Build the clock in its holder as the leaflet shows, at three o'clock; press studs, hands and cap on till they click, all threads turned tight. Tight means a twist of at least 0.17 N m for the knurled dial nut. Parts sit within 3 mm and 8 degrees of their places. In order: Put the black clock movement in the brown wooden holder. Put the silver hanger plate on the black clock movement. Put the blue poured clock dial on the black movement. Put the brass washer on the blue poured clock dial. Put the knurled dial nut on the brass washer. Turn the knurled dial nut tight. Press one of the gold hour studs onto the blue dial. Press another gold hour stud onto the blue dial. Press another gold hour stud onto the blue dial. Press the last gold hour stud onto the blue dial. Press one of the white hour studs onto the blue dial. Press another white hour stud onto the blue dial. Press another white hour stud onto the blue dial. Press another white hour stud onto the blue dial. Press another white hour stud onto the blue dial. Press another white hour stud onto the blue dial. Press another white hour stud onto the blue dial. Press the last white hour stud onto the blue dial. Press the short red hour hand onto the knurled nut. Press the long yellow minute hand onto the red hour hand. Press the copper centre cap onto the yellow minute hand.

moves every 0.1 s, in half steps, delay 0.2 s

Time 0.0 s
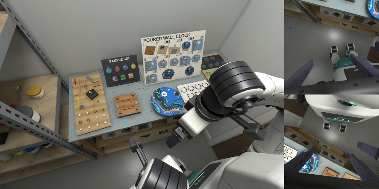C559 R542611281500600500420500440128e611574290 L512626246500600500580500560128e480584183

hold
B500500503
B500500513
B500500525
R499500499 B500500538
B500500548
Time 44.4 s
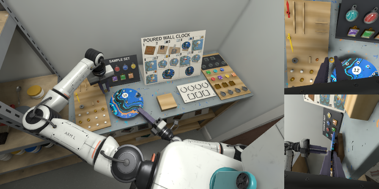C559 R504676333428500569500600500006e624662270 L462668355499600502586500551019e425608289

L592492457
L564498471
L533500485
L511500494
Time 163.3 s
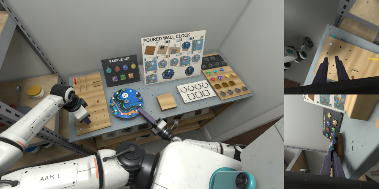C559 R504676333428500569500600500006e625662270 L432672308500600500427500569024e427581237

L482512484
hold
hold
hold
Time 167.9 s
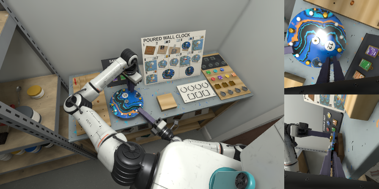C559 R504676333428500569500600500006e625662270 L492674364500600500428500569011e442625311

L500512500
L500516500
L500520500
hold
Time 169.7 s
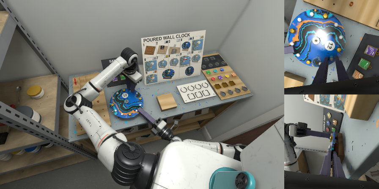C559 R504676333428500569500600500006e624662270 L491671364499600500429500570024e441624311

L385498523499528507500
L375508525499530507500
L374510523499530507500
L375510525499530507500
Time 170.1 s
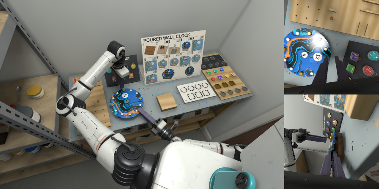C559 R504676333428500569500600500006e625662270 L469667368496600500442498582024e435619305

L377510526499530507500
L375510525497530508500
L375510525499532510500
L375510528499532510500
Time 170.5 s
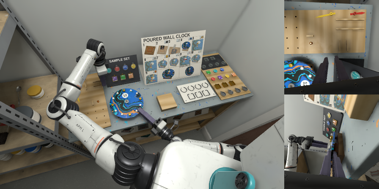C559 R504676333428500569500600500006e625662270 L442669374492600499462498592024e433617302

L378508528497530508500
L387510528497528508500
L397510523497526508500
L418510519499520507500
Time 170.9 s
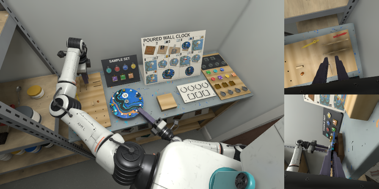C559 R504676333428500569500600500006e625662270 L415671379487599499484499599024e438617308

L442510515500514506500
L469506511500508506500
hold
hold
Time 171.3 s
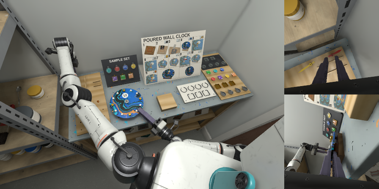C559 R504676333428500569500600500006e625662270 L400674382484599499497500600024e446613317

hold
L494520500
L489538500
L490542501
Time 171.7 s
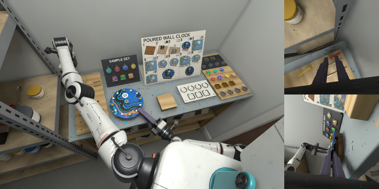C559 R504676333428500569500600500006e625662270 L399674383483598500498500600024e447613317

L496532501
L497518500
hold
hold
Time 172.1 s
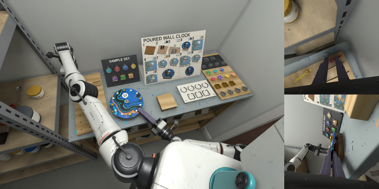C559 R504676333428500569500600500006e625662270 L397682382483598499498500600024e450614320

L499498501500500500476
hold
hold
hold
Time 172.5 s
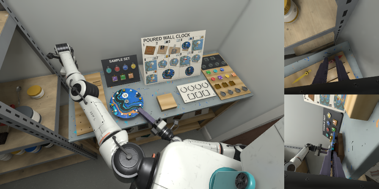C559 R504676333428500569500600500006e625662270 L397682383483598500498500600024e450613320

hold
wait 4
L500490500
L500478500e486498489
L511478497500506500500e456522462
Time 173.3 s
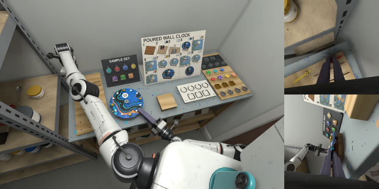C559 R504676333428500569500600500006e625662270 L397682383483598500498500600010e450613320

L523484492499514499500
L528484486500516497500
L531484486499516496500
L531486486499516496500
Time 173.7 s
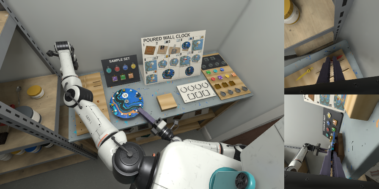C559 R504676333428500569500600500006e625662270 L400678382482598500504500600010e440617311

L543486483499522496500
L565486475499536496500
L586486465497546494500
L602484458497554494500
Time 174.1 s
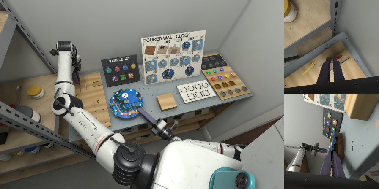C559 R504676333428500569500600500006e625662270 L409674378484599503520501598010e432616301

L613482453496562493500
L619484450496566493500
L620484451499566493500
L622484453500566494500
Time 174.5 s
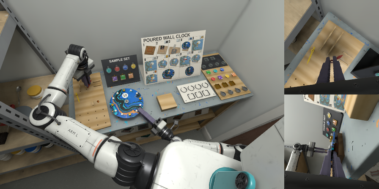C559 R504676333428500569500600500006e625662270 L431671369488599507559501581010e425607289

L622482453500566497500
L622482453501566499500
L619480453504566499500
L615482454504564499500
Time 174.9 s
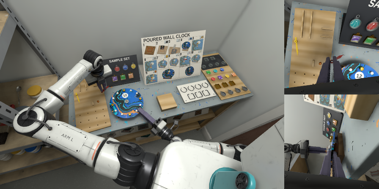C559 R504676333428500569500600500006e624662270 L457667358494599512590500543010e424603284

L611484458504560499500
L588490469503548500500
L561496479503532500500
L533498490503518500500
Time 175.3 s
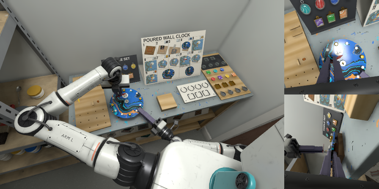C559 R504676333428500569500600500006e624662270 L481663348500599516600500499010e425606288

L511500497
L503500500
hold
hold
